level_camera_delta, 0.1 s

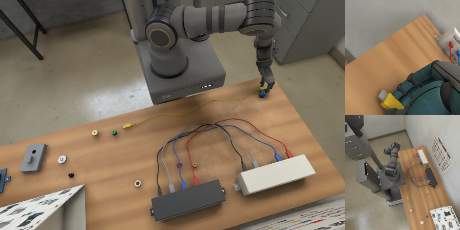R 369 757 549, 0 100 0, 26 0 -96, 12, tips 13 26 104, 19 50 105, 3 51 105. Base. Camera 769, -7 87 49, 100 8 0

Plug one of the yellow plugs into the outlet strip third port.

R500473498500502500488t502516494i499488496m500494498 B500500500
